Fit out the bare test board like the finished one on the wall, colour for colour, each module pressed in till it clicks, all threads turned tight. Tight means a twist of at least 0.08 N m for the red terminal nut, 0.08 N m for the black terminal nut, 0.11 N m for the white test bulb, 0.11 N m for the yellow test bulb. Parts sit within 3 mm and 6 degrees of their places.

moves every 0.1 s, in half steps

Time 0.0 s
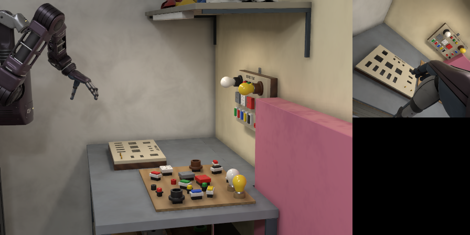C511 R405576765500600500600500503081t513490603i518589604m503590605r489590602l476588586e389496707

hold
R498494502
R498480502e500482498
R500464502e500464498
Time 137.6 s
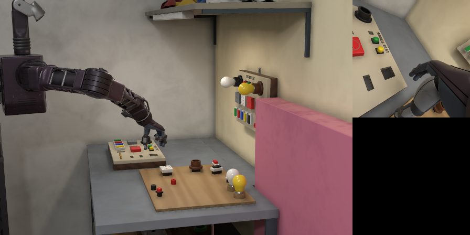C511 R479620731500600500579500561068t513499604i520580605m505579606r492534556l482533550e437549661

R541500404500544500500
R540502406500542500500e471498464
R538506408498542500500e476498473
R534514421498538500500e483504482
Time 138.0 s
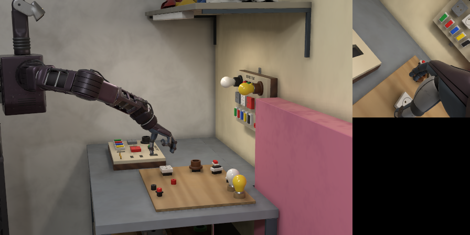C511 R488621711499600500594501535068t513499604i520580605m505579606r492534556l482533550e430550653

R526524438498530500500e488508487
R515522464500518498500e498508498
R506510485500508498500e498506498
Re500502500
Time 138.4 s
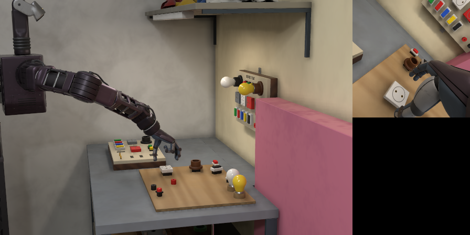C511 R491625704500600500597500524068t513499604i520580605m505579606r492534556l482533550e429551651

hold
hold
R498500502
R498508502t500507500i500493500m500496499
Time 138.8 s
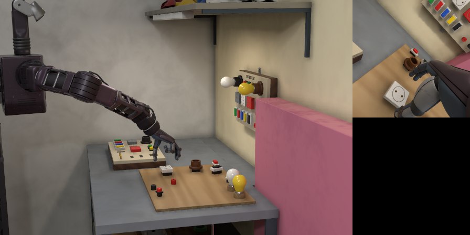C511 R491625704500600500597500524067t513499604i520580605m505579606r492534556l482533550e429551651

R499522504
R499534504t500507501i500493501m500495500
R498538502t500506500i500493500m500495500
R498532502t500505500m500495500
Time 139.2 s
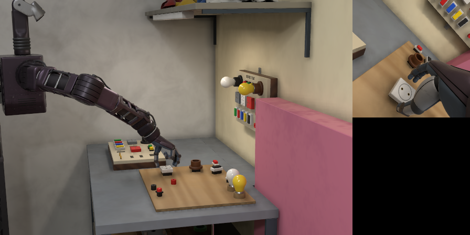C511 R491632704500600500597500524050t513508605i520569605m505573605r492534556l482533550e430553653

R498522502i500495500m500495500
R498512502t500504500i500495500m500495500
Rt500504500i500495500m500495500
R498500500t500504500i500495500m500495500
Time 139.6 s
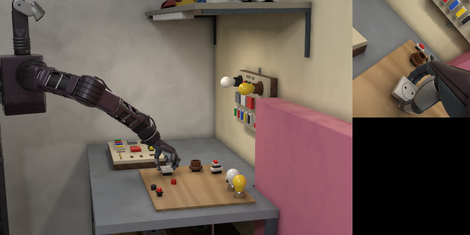C511 R491634704500600500597500524041t513512604i520564605m505566605r492534556l482533550e431555654

Rt500499500i499500500m500495500
Rm500495500
Rt500501500i500499500m500501500
Rt500507500i500497500m500499500r500500499l501500499
R498496502t500512499i500494499m500497499r500500497l501500498
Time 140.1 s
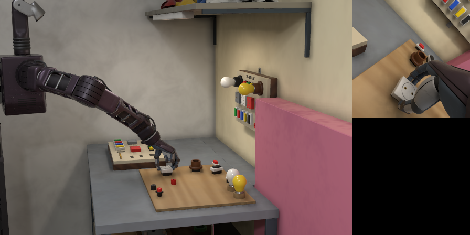C511 R491634704500600500597500524039t513512605i520564605m505564605r492534555l482533550e431555654

R498490502m500495499
R498476502t501511498i499493499m500494498l501500498
R496456503r500500498l501500498
R490438517r500500498
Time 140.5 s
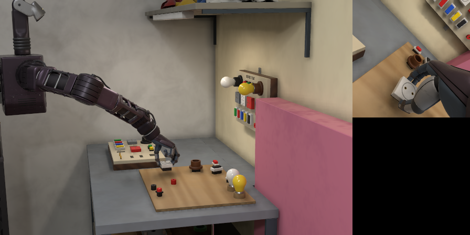C511 R490628705500600500597500524038t513513604i520563605m505563605r492534552l483533547e430553653

R481430539500502500500m500495499r500500498l500500498
R470442565e512480511
R461468584r500500498l500500498e529486532
R457488597
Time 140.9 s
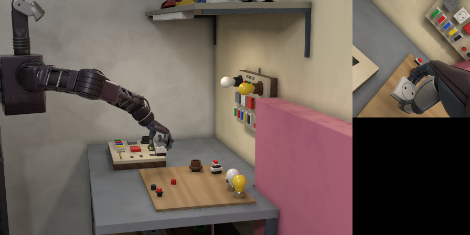C511 R484618718500600500597500523038t513513604i520563605m505563605r492533550l482533545e432549655

R455498599r500500498l500501498
R453500599500502500500
R453500597
R453500597r500501499l500501499e541504579
